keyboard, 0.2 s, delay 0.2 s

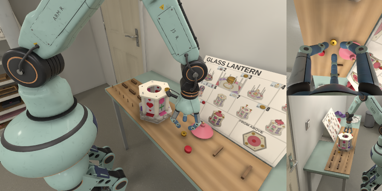R 142 437 392, 0 100 0, 97 0 23, 36, tips 0 -25 146, 23 13 147, -23 13 147. Base. Camera 513, -4 58 81, 100 7 0

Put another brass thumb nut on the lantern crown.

> f5 q1
